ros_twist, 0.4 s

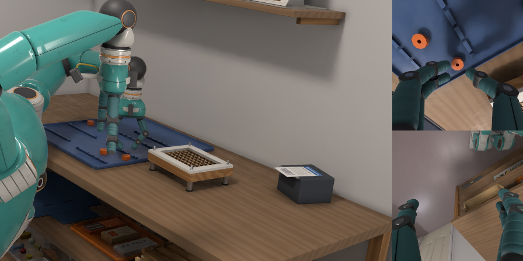R 292 -329 270, 0 0 -100, 0 100 0, 126, tips 0 -75 146, 12 74 147, -12 74 147. L 409 310 55, 0 -1 -100, 99 -11 0, 24, tips 0 22 144, 12 -20 145, -12 -20 145. Base. Camera 177 -1576 637, 22 94 -26, 97 -20 11

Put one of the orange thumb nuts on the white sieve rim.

right_twist: {linear: {x: 0.000, y: 0.000, z: 0.000}, angular: {x: 0.00, y: 0.00, z: 0.00}}
right_gripper: {position: 0.126}
right_thumb: {thumb_x: 0.000, thumb_y: 0.000, thumb_z: 0.000}
right_index: {index_x: 0.000, index_y: 0.000, index_z: 0.000}
right_middle: {middle_x: 0.000, middle_y: 0.000, middle_z: 0.000}
left_twist: {linear: {x: 0.004, y: 0.002, z: -0.072}, angular: {x: 0.00, y: 0.00, z: 0.00}}
left_gripper: {position: 0.023}
left_thumb: {thumb_x: 0.000, thumb_y: -0.015, thumb_z: 0.001}
left_index: {index_x: 0.000, index_y: 0.014, index_z: 0.001}
left_middle: {middle_x: 0.000, middle_y: 0.017, middle_z: 0.000}
cmd_vel: {linear: {x: 0.000, y: 0.000}, angular: {z: 0.000}}
